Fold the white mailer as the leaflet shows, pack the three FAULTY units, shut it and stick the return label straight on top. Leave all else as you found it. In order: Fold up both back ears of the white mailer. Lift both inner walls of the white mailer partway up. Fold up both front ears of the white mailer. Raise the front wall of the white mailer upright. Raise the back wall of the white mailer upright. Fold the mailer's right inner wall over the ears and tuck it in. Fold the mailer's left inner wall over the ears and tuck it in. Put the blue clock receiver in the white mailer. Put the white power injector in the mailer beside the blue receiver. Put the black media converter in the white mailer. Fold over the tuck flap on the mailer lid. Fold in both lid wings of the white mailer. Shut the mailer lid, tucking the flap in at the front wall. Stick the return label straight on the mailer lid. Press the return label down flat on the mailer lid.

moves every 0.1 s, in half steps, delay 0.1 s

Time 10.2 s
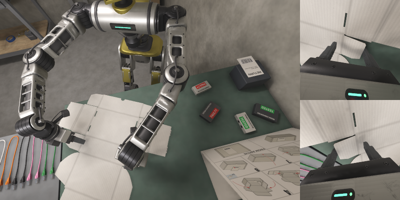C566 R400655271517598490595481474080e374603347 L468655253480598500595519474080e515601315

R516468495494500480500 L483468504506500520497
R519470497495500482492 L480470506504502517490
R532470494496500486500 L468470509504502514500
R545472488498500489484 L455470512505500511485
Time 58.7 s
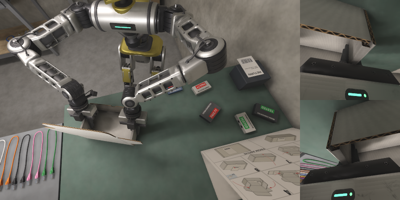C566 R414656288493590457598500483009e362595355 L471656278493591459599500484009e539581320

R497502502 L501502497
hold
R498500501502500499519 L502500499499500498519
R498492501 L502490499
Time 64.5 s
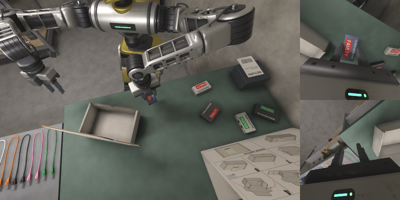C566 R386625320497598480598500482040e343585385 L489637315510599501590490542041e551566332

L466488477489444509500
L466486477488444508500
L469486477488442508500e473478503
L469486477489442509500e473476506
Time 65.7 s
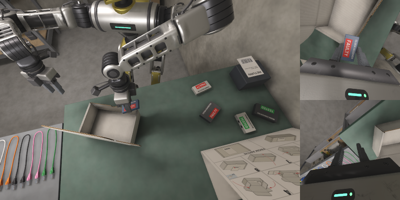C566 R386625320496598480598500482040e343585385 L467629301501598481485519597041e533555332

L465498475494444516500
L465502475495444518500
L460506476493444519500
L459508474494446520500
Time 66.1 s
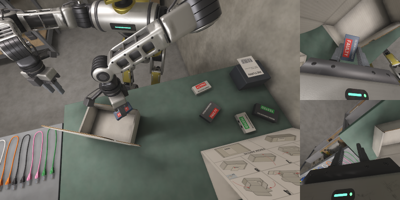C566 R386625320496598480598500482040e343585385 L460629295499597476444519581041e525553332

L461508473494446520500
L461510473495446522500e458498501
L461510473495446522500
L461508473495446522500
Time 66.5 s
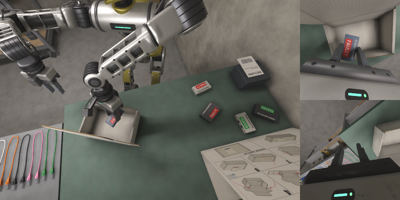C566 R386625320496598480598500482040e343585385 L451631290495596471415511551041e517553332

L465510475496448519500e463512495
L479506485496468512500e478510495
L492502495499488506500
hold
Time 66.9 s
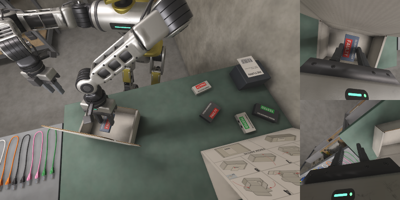C566 R386625320497598480598500482040e343585385 L444632285494594467402500519041e509555331

hold
L500542500e497522485
L500582500e493542471
L502602499e493558464
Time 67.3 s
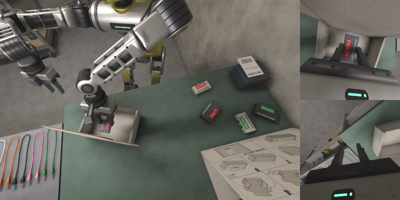C566 R386625320497598480598500482040e343585385 L444635285493594467402499519041e509557330

L500596500e494560466
L501572502e495548474
L500540500500500500510e496528486
L500516500499500498507e500514493
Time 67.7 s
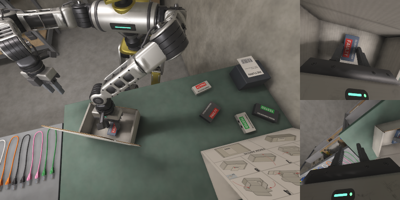C566 R386625320497598480598500482040e343585385 L444655285493594467402499519041e508568323

Le501506497
hold
hold
hold
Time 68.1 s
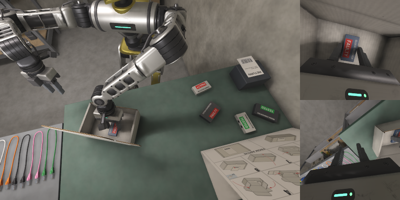C566 R386625320497598480598500482040e343585385 L444657285494594466402500519048e508570322

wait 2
L500466500
L500428500
L503396501
L509388503500502500500
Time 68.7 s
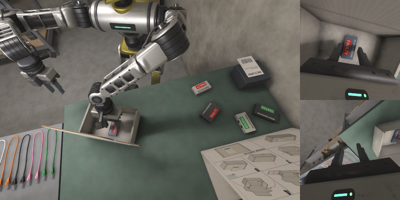C566 R386625320497598480598500482040e343585385 L444650285494594466402500519048e510567324

L541408519503510498500
L576442536507518493509
L602480546508524490500e601476523
L614506550510528489511e609490524
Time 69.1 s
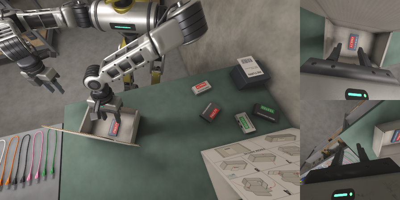C566 R386625320497598480598500482040e343585385 L453631289494595469403502525057e522558328

L619520554510528489500e613502527
L619522554511528491509e613512531
L617520555511528491500e614524536
L617520555511528491500e621550538
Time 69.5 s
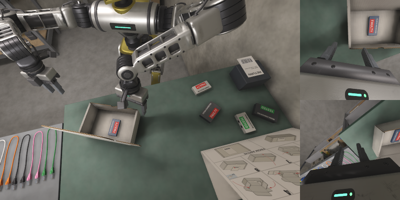C566 R386625320497598480598500482040e343585385 L477633300494597476411506545077e546557334

L619520554511530491500e619564547
L619520554511530491500e615580556
L619520554511528491500e610588569
L619520554512528492503e598600581
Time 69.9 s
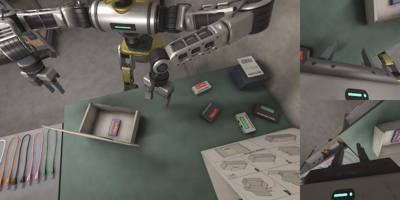C566 R386625320497598480598500482040e343585385 L502636311496599483423507563077e571570345

L619520554510530493500
L619520554510530493500
L619520554510530493500
L617520555511530495500
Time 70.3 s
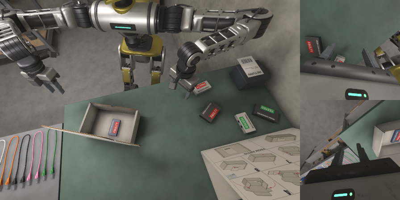C566 R386625320497598480598500482040e343585385 L527640322497600491438505578080e590593365

L617520555511530495500e513590611
L611518549511526495500e503554603
L572510534508516495500e500520567
L528504513
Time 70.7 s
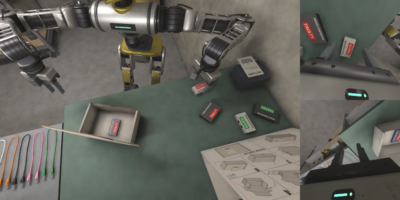C566 R386625320497598480598500482040e343585385 L551643333498600498456500590080e593612388

L506502501
hold
L502504499
L503524498
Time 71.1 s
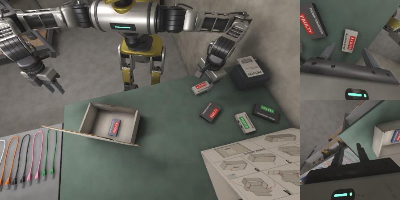C566 R386625320497598480598500482040e343585385 L554644335499600500459500591080e593613391

L505544497e500490514
L505556497e500492519
L503554498500500500487
L502544499
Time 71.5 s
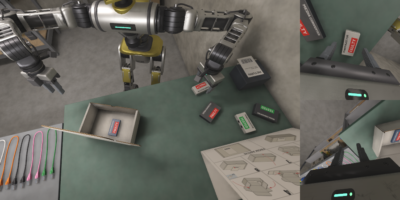C566 R386625320497598480598500482040e343585385 L555652334500600500458499591080e593611394

L500532500499500498463
L500516500
L500506500500500500500
hold
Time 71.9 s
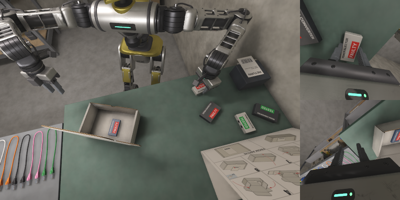C566 R386625320497598480598500482040e343585385 L555658334500600500459500591045e593611395

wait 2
L497500499
L483462492500510500500
L464424481500524500500
L440422470500540500500
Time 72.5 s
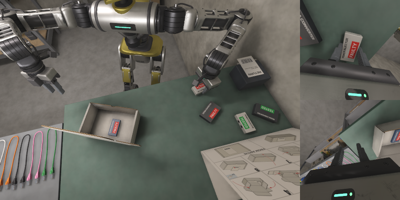C566 R386625320496598480598500482040e343585385 L554655334500600500461500592044e594610393

L423446462500550500500
L417460456500554500500
L415466458501556502500
L415468458501556502500
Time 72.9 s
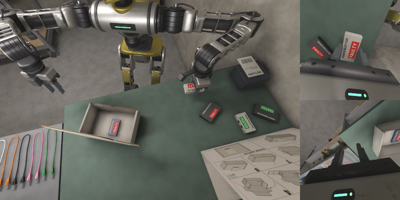C566 R386625320496598480598500482040e343585385 L539642326501600500494500600044e592600372

L415470458498556501500e454442408
L414474456498556501500e446442413
L415480458500556500500
L415484458500556500500
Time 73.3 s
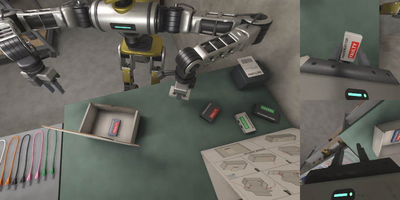C566 R386625320496598480598500482040e343585385 L521636317500600500535500594044e583588352

L415486458498556501500
L415486458499556503500
L415488458501556502500
L417490456500556500500e422482446
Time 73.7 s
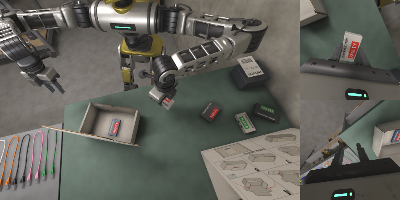C566 R386625320496598480598500482040e343585385 L502633308500600500570500571044e568581336

L416494455498556501500e419484453
L415498458498556501500
L415502458498556501500
L417506456498556501500
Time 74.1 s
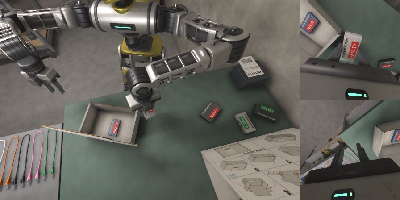C566 R386625320496598480598500482040e343585385 L484632298500600501593499537044e551578326

L417506456498556501500
L417506456498556501500
L421506459498552501500
L449504473498532501500
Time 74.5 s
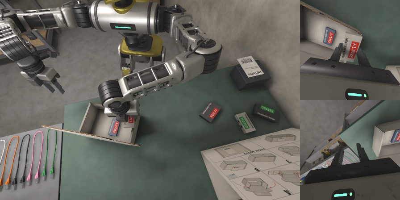C566 R386625320496598480598500482040e343585385 L466633289500600501600500496044e532580319

L485500491499512498500
L502498499
hold
L502506499
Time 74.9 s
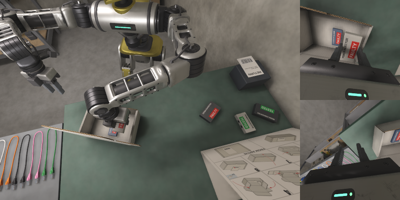C566 R386625320496598480598500482040e343585385 L460633286501600500598500481044e524581318

L502540499
L502580499
L500600500e505542492
L500596500e501536494
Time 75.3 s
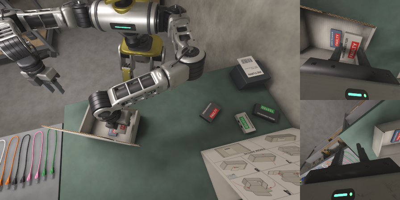C566 R386625320497598480598500482040e343585385 L460642286501600500598499481044e524585317

L500570500e499532496
L498540501498500501510e501520497
L497516499498500501507
L498506501
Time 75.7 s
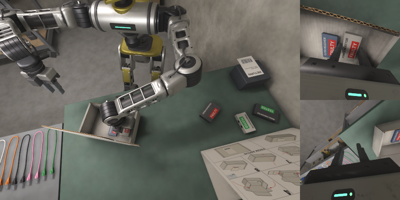C566 R386625320497598480598500482040e343585385 L460657286500600500598500481054e524592316

L498500501
hold
hold
hold
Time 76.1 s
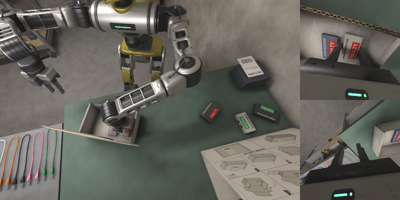C566 R386625320497598480598500482040e343585385 L459658286500600500598500481051e524592316

hold
L500466500
L498430501
L494396502
L495384503500494500500
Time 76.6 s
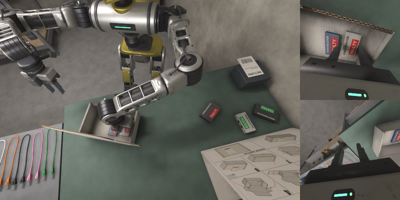C566 R386625320497598480598500482040e343585385 L459651286500600500598500481051e524589316

L520406509500474500500
L551442512502454499510
L574478511503444501500
L580502510501442502511e576490517
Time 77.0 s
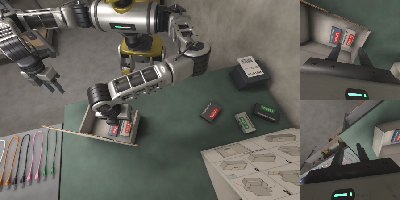C566 R386625320497598480598500482040e343585385 L463631288500600500600500499061e528580318

L581512511500442500500
L580512512500442500510
L580512512500442500500
L581512511502442499507
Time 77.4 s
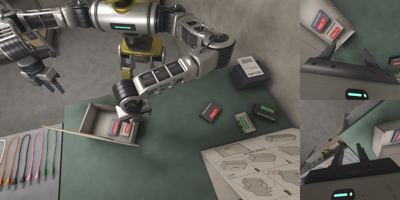C566 R386625320497598480598500482040e343585385 L480632290500600500591500541082e545579323

L580512512502442499500
L580512512500442500503
L581512511500442500500
L580510510502442499500e558508541
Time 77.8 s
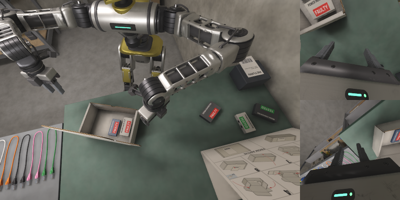C566 R386625320497598480598500482040e343585385 L498635293500600500566500575092e560581330

L579512511502442499500e554508543
L580510512500442500500e555512548
L580512512500442500500
L580512512500442500500
